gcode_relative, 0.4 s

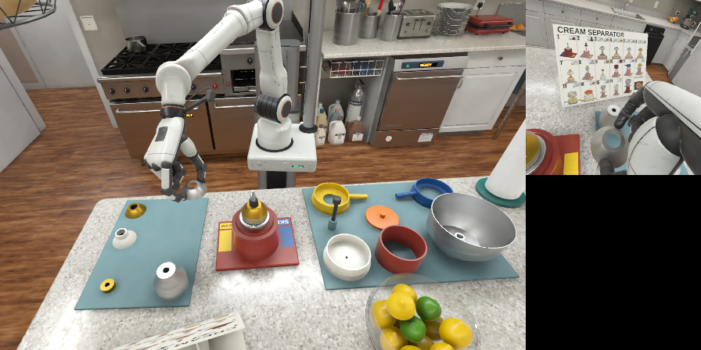R 603 -189 1134, 10 31 -94, 93 -36 -2, 35, tips 23 28 163, 22 105 162, 9 64 89, -15 61 79, -31 60 72. Base. Camera 1152 64 1653, -76 -9 -64, -9 100 -3

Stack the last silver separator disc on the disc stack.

G91 G1 X6.3 Y93.7 Z32.1 A0.3 B-0.1 C7.4 S20.1
